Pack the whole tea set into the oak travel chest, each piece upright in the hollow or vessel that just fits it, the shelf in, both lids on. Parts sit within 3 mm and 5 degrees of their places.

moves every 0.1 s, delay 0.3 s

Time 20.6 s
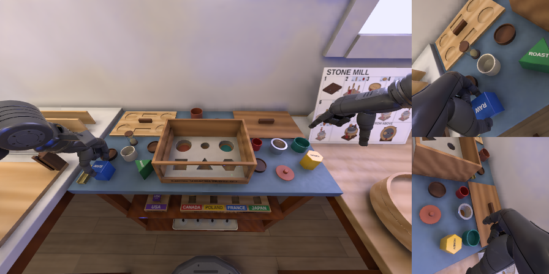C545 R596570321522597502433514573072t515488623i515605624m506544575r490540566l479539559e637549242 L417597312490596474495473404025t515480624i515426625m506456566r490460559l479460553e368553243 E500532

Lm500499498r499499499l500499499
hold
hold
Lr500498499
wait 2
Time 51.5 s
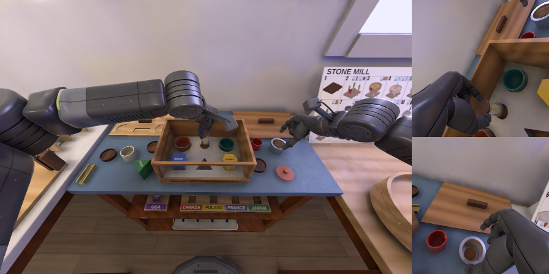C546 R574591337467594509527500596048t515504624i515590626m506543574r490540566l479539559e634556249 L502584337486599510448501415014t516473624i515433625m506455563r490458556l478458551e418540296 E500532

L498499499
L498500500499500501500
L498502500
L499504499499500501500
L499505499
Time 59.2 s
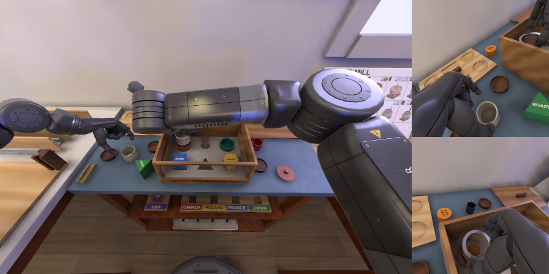C546 R483585337477594525572499570035t515513624i515581625m506545563r490542556l478542551e554534299 L432592331532594488464500407039t515491624i515416626m506457574r490460566l479461559e369555246 E500532

R501505499
R501504499
R501504499
R501504499
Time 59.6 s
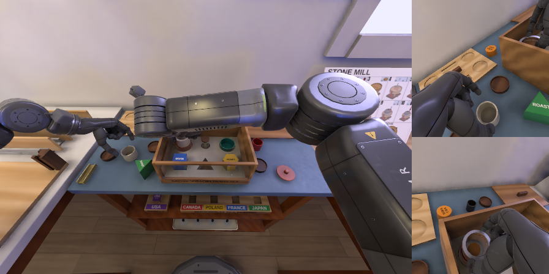C546 R483588337477594525572499570035t515513624i515581625m506545563r490542556l478542551e554536300 L432592331532594488464500407039t515491624i515416626m506457574r490460566l479461559e369555246 E500532

R501504499
R501505499e498500500
R501505499
R501504499
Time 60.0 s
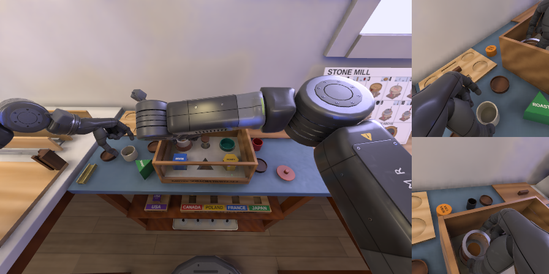C546 R483590337477594525572499570035t515513624i515581625m506545563r490542556l478542551e554537300 L432592331532594488464500407039t515491624i515416626m506457574r490460566l479461559e369555246 E500532

R501504499
R501504499
R501503499
hold
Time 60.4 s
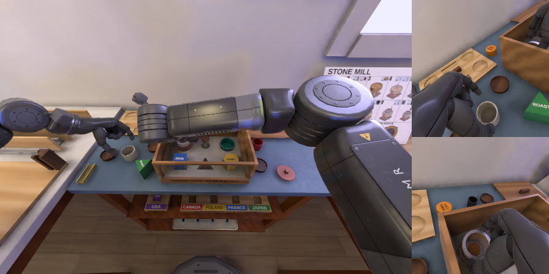C546 R483592337477594525572499570035t515513624i515581625m506545563r490542556l478542551e553537300 L432592330532594488464500407039t515491624i515416626m506457574r490460566l479461559e369555246 E500532

hold
hold
R501499499t501508499i501492499r500501500 L502507499
Rt500501500i500499500r500500499 L502516499t500496500i500502500
R501500499t500499500i500501500r500499500 L502519499t500491500i500508500
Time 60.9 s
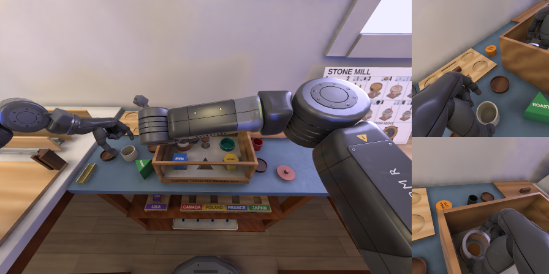C546 R483594337477594525572499570035t515513624i515581625m506545563r490542556l478542551e553538300 L432592330532594488464500407039t515491624i515416626m506457574r490460566l479461559e369555246 E500532

Rt500499500i500501500r500499500 L501515499t500488500i500512500
Rt500498500i500502500 L501508499t500498500i500502500
Rt500498500i500502500 L500503499t500494499i500505499m500500498r500500499l500500499
Rt500496500i500504500m500499504r500500503l500499501 Lt501489498i501511498m500500497r500500497l501500497
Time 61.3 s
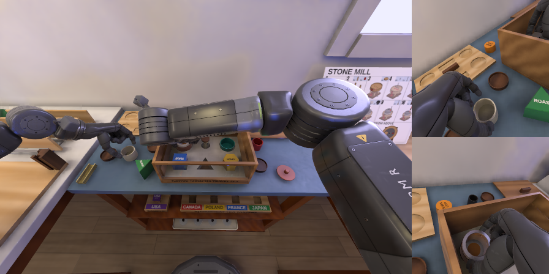C546 R483594337477594525572499570038t515511624i515583625m506545563r490542556l478542551e553538300 L432598330532594488464500407031t515485624i515421626m506457574r490460566l479461559e369556246 E500532

Ri500502500m500500506r500499503l501498505 Lt501486498i501514498m500500497
Rm500500506r500499507l500499504 Lt501486498i502515498m500500497r500500497l501499497
Rm500500506l500499503 Lm500500497r500500497
Rm500499505r500499503l500500502 Lt500485498m500500497r500500497l500500498
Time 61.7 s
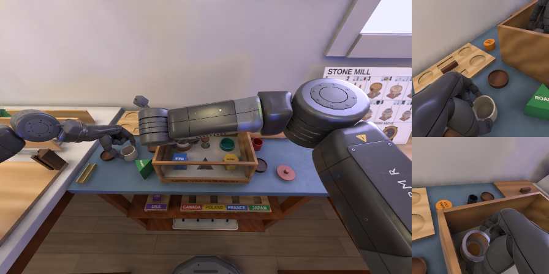C546 R483594337477594525572499570042t515508624i515586625m506544565r491541557l478541552e553538300 L432600331532594488464500407027t515482624i515424625m506456572r490460564l479461557e369557246 E500532

R501492499r500500502 Li501514497m500500497r500500497l500500498
R501481499m500500502r500500502l500500502
R501466499 Lm500500497r500499497l500499498
R501453499r499500502l500500502e500476494
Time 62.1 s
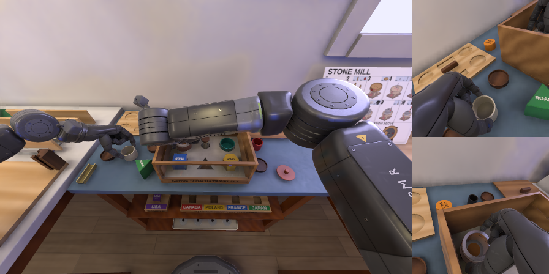C546 R483593337477594525572499570043t515507624i515587625m506543573r491540563l478540556e553538300 L432599331532594488464500407026t515482624i516424625m506456568r490460560l479460554e369557245 E500532

R505448499500497499500t500505500i500494500l501499502e505473493 Lt501485497m500500497l500499498
R514454498499492497500e516475493 Lm500499498r499499498
R527467498499487494500e530481494 L502492499500499500500
R538479498499484493500i500497500e542487494 L502481499500498500500
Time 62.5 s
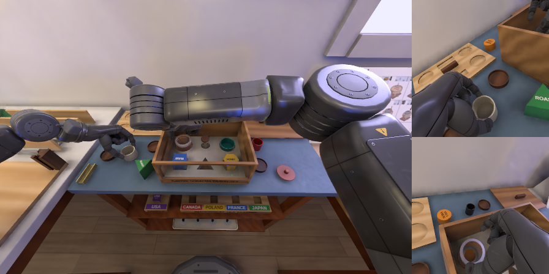C546 R483577337477594525571499570042t515508624i515585625m506544574r490540566l478539559e555529298 L432599330532594488464500407026t515482625i516424625m507456565r490459557l479459552e369557245 E500532

R544489497499482492500t501506500i501493500m500500499r500501498l500500499e549495494 L503466499500495500500
R546494496499481492500t500499500i500499500m500500501r500501500l500500501e552498491 L505453499500491500500e500488501
R546496496499481492500t500501500i500502500m500500501e552500489 L512446500500487500500
R545496496499481492500t500499500r500500501l500500501e551502486 L523446500501485500500
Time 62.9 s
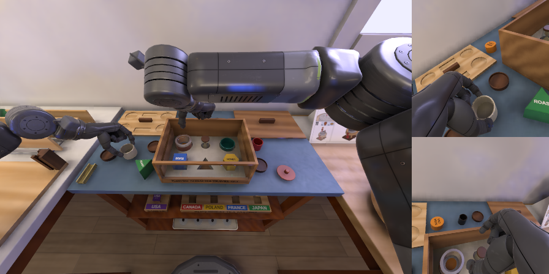C546 R494568336480596520558495581035t515512624i515580625m506544574r490540566l479539559e565524296 L432595330532594488466500406027t515481624i516424625m506455563r490458556l478459551e369556245 E500532

R546497497498481492500e550505483 L535455501500485500500
R546497497498482492500 L546466502500485500500
R546497497499482492500 L553477503500485500500
R545498496499481492500 L557486503500485500500
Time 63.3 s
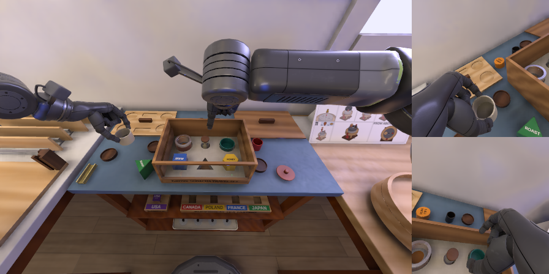C546 R512567335487598514533491594034t515513624i515580625m506544575r490541566l478539560e586524292 L438576331534594495483500401027t515481624i516424625m506455563r490458556l478459551e370552248 E500532

R545497496499481492500 L559490503500486500500
R546497496499481492500 L560492502500485500500
R546497496499482492500e536510469 L560492502500485500500e545480548
R545497496499482492500e533509468 L560492502500485500500e551477545
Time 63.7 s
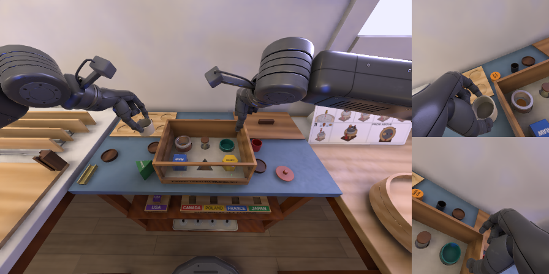C545 R530567334495599510508491599034t515513624i515580625m506544575r490541566l478539560e604529283 L458568333534594501504500400027t515481624i516424625m506455563r490458556l478459551e377546263 E500532

R545497496499481492500 L559492503500485500500e556477541
R545496496499481492500 L559491503501485499500e561479536
R543497496499482492500 L558492502501485499500e566481531
R541497496499483492500 L559493502500485500500e569483526
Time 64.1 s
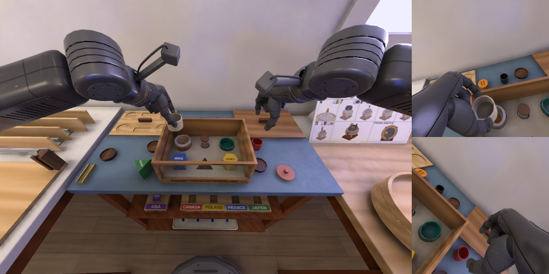C546 R548566332504600508482493598034t515513624i515580625m506544575r490541566l478539560e619532270 L482565334533594508523500403027t515481624i516424625m506455563r490458556l478459551e394538281 E500532

R533498497499485493500 L558498503500485500500e572486520
R523498497499489495500 L556507503500486500500
R513498498500494497500 L547520502501486499500
L533536501501486499500
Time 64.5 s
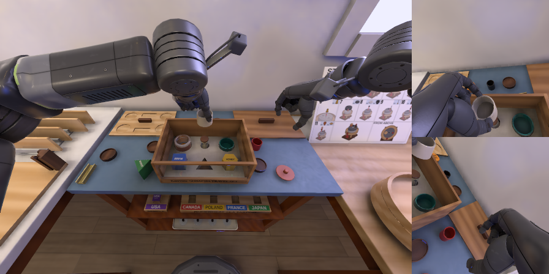C546 R567565331513599509456498590034t515513624i515580625m506544575r490541566l478539560e629538256 L508562336530594515545500411027t515481624i516424625m506455563r490458556l478459551e427528296 E500532

L518545500500489500500
L506543499500494500500e515519505
L501535499
L499523498
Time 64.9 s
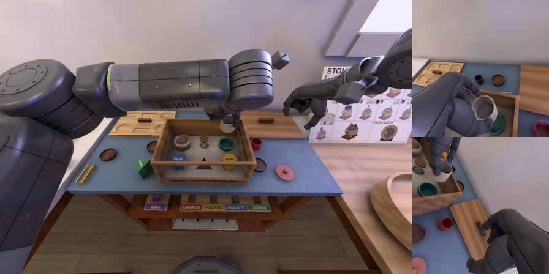C546 R570565331515599509451499587034t515513624i515580625m506544575r490541566l478539560e630539254 L522572337527594521560500420027t515481624i516424625m506455563r490458556l478459551e443531299 E500532

L499513498
L499505499
hold
hold
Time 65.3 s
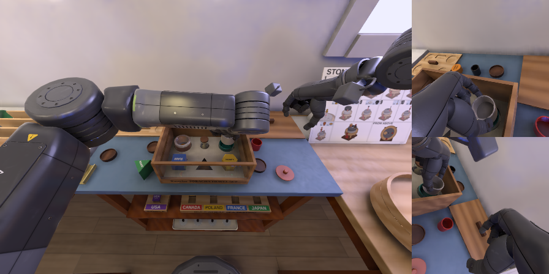C546 R570565331515598509451499587034t515513624i515580625m506544575r490541566l478539560e630539255 L523586337527594522562500422027t515481624i516424625m506455563r490458556l478459551e448538301 E500532

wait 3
R498499499 L497499499
R497499498
L497499499
hold
hold
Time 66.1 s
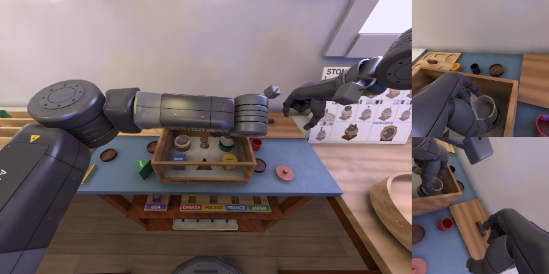C546 R570565331515598509451499587034t515513624i515580625m506544575r490541566l478539560e630539255 L523586337527594522562500422027t515481624i516424625m506455563r490458556l478459551e447539301 E500532

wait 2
L500500499
L500502499
L500503499
L499504499
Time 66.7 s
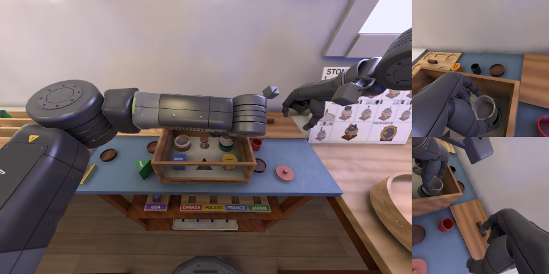C546 R570565331515598509451499587034t515513624i515580625m506544575r490541566l478539560e630539255 L522587337527594522562500422027t515481624i516424625m506455563r490458556l478459551e447539301 E500532

L499504498
L499504498
L499504499
L499504499
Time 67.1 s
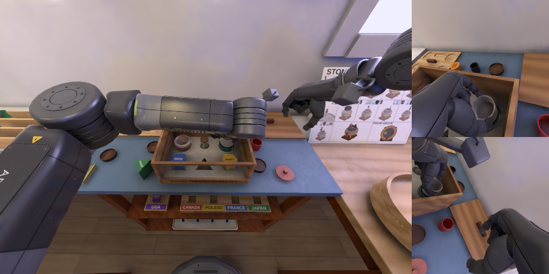C546 R570565331515598509451499587034t515513624i515580625m506544575r490541566l478539560e630539255 L523588337527594522562500422027t515481624i516424625m506455563r490458556l478459551e447540301 E500532

L499505499
L499504499
L499504499
L499504499
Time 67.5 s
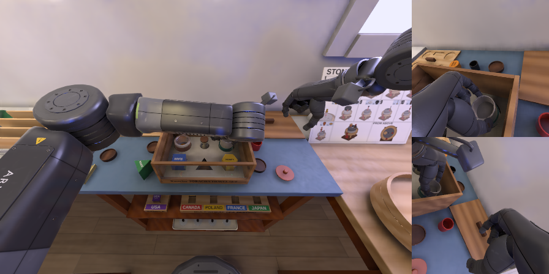C546 R570565331515598509451499587034t515513624i515580625m506544575r490541566l478539560e630539255 L523590337527594521562500422027t515481624i516424625m506455563r490458556l478459551e447541301 E500532

L499505499
L499505499
L499504499
L499503499
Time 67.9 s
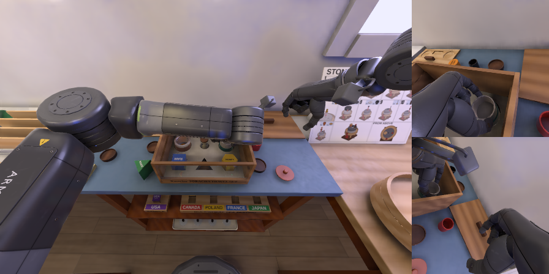C546 R570565331515598509451499587034t515513624i515580625m506544575r490541566l478539560e630539255 L522593337527594522562500422027t515481624i516424625m506455563r490458556l478459551e447542302 E500532

hold
hold
hold
L499499500t500492499i500508499r500499500
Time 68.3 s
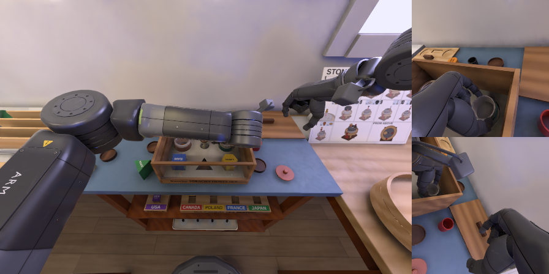C546 R570565331515598509451499587034t515513624i515580625m506544575r490541566l478539560e630539255 L522595337527594521562500422027t515481624i516424625m506455563r490458556l478459551e447544302 E500532

Lt500499500i500501500r500500499
Lt500501500i500499500r500501500
Lt500501500i500499500r500501500
Lt500502500i500498500
Lt500502500i500498500r500499500
Lt500503500i500497500
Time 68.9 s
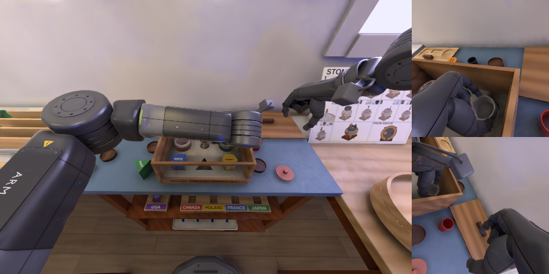C546 R570565331515598509451499587034t515513624i515580625m506544575r490541566l478539560e630539255 L522595337527594522562500422029t515483625i515422625m506455563r490459556l478459551e447544302 E500532

Lt500503500i500499500m500501505r500501502l500500503
L499493499i500499500m500500506r500501506l500501503
L499483499m500500506r500501505l500500504e501489499
L499468499t500502500i500499500m500500506l501501504e501480497
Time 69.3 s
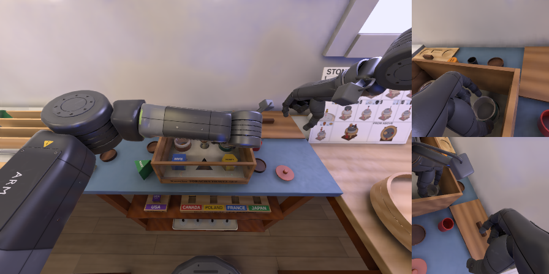C546 R570565331515598509451499587034t515513624i515580625m506544575r490541566l478539560e630539255 L522595337527594522562500422033t515486625i515419625m506455563r490458556l478459551e447544302 E500532

L500454499r500500502l500500503
L498447500500501500500t500501500m500500503r500500502
R499499499 L496450501500504502500r500500502l500500502
L489462507500508504500r500500502
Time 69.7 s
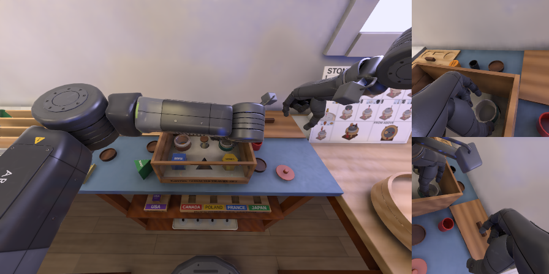C546 R570565330515599509451499587034t515513624i515580625m506544575r490541566l478539560e630538254 L522586337527594522562500422035t515488625i515419625m506456572r490460562l479460556e447537300 E500532

L479477515499513506500r500500502
L471490522499516507500r500500502l500501501e469494496
L468497524500517508500
L468500523500518508500l501501501
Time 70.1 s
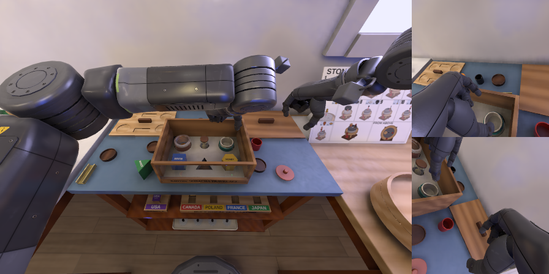C546 R570565331515598509451499587034t515513624i515580625m506544575r490541566l478539560e630539255 L521570338525595520558502419036t515488625i515419625m506456574r490460564l478460558e445531299 E500532

L468502522500518508500
L468503523499518508500
L468504523500518509500
L468504523500518509500
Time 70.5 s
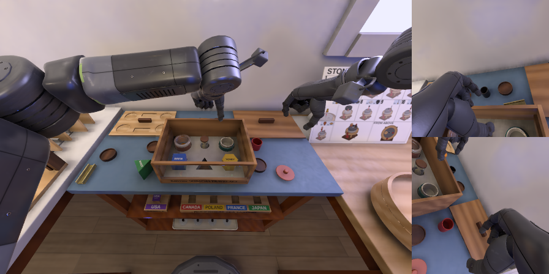C546 R570565331515598509451499587034t515513624i515580625m506544575r490541566l478539560e630538255 L508568348518597513534506406036t515488625i515419625m506456574r490460566l479461560e429530297 E500532

L468504522500517508500
L468505523499517508500e480506494
L469506522499518508500
L470509522500518508500
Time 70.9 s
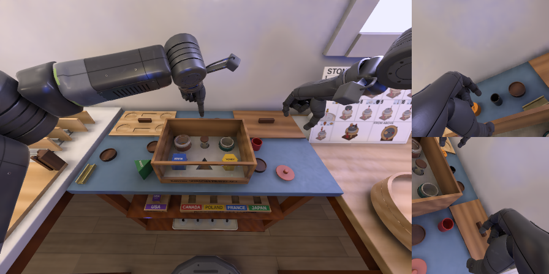C546 R570565331515598509451499587034t515513624i515580625m506544575r490541566l478539560e631539254 L497570356510599510512508401036t515488625i515419625m506456574r490460566l479461560e422533296 E500532

L471515520500518508500
L475521518500518508500
L479527514500518509500
L485531510500517508500
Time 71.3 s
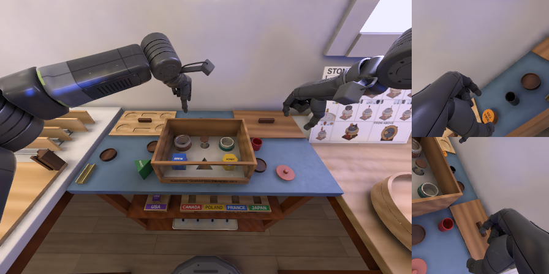C546 R570565330515598509451499587034t515513624i515580625m506544575r490541566l478539560e631539254 L483574367500600507485507401036t515488625i515419625m506456574r490460566l479461560e413537294 E500532

L490533506500516508500e498515501
L495529503500514507500e501511502
L497522501500511505500
L499513499500507503500
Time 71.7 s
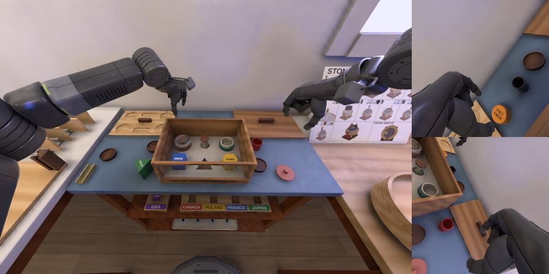C546 R570565330515598509451499587034t515513624i515580625m506544575r490541566l478539560e631538254 L475585372490599507461503408036t515488625i515419625m506456574r490460566l479461560e411544294 E500532

L499505499
hold
hold
L500508499
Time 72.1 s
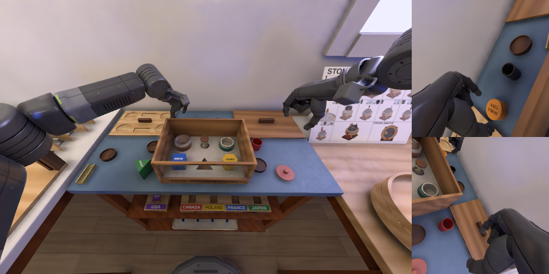C546 R570565330515598509451499587034t515513624i515580625m506544575r490541566l478539560e631539254 L474593373485598509449500414036t515488625i515419625m506456574r490460566l479461560e411546294 E500532

L500518499t500497500i500503500
L500521499t500492500i500508500
L500515499t500488500i500512500
L500508499t500499500i500501500
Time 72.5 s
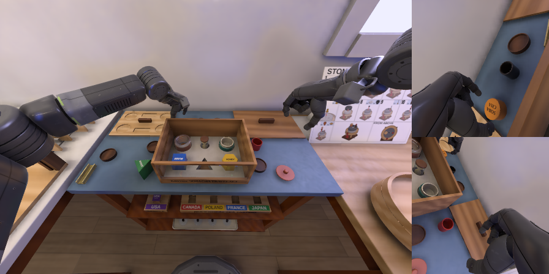C546 R570565330515598509451499587034t515513624i515580625m506544575r490541566l478539560e631539254 L474597373485598509449500414035t515488625i515419625m506456574r490460566l479461560e411548294 E500532

Lt500496499i500504499m500500499r500500499l500500499
Lt501490498i501510498m500500497r500500497l500500497
Lt501485497i502515497
Lm500500497r500500497l501500497
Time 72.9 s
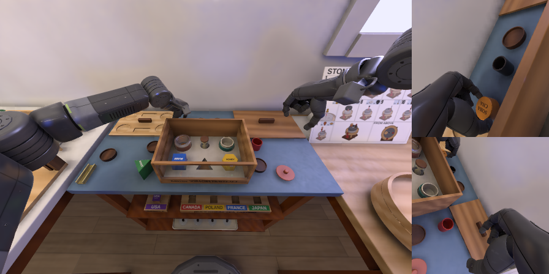C546 R570565330515598509451499587034t515513624i515580625m506544575r490541566l478539560e631539254 L475601373485598509449500414026t515482625i515425625m507456574r490460566l479461560e411550294 E500532

Lt501486497i502514497m500500497r500500497l501499497
Lm500500497r500500497
R496502501 L499492499m500500497r500500497l500500498
R490508505 L499481499t501487498m500500497r500500497l500500498
R481517510 L499466498
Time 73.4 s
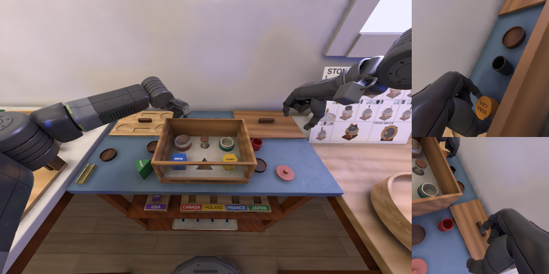C546 R570565330515598509451499587034t515513624i515580625m506544575r490541566l478539560e631539254 L475602373485598509449500414023t515480624i516427625m507456569r490460561l479460555e411550294 E500532

R473526514 L500452495m500500497r500499498l500499498e501476498
R469533517 L502445488e499473496
R470537516 L503444479501500500500e496471493
R476536513500500500500 L505451469m500499499r499499499l500499499
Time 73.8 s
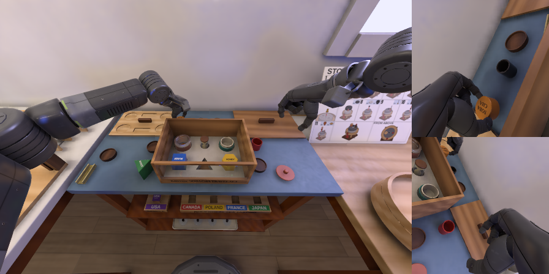C546 R566568333515598509451499587034t515513624i515580625m506544575r490541566l478539560e629539257 L475595373485598509449500414023t515480624i516427625m507456566r490460559l479460553e411548294 E500532

R484534508 L507458458
R491528504 L510471449500501500500
R495520501 L511481444t501486497r500499499e487486488
R498511499 L510497447e487491489
